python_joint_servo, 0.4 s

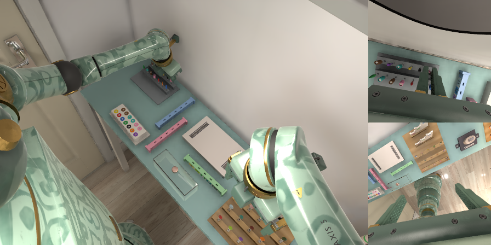R joints 113 31 -103 111 -104 98 -133, 397 -107 368, 0 0 -100, 0 -100 0, 110. L joints 29 35 -15 66 60 -87 38, 516 450 61, 25 5 -97, 24 -97 1, 7. Torso joints 439. Base. Camera 211 -181 932, 25 43 -87, 88 -48 1
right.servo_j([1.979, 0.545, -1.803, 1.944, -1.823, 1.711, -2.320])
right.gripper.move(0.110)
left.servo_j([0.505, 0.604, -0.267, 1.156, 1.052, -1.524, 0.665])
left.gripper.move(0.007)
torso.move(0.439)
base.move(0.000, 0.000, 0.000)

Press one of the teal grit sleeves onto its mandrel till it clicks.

left.servo_j([0.508, 0.609, -0.263, 1.168, 1.068, -1.553, 0.677])
left.gripper.move(0.011)
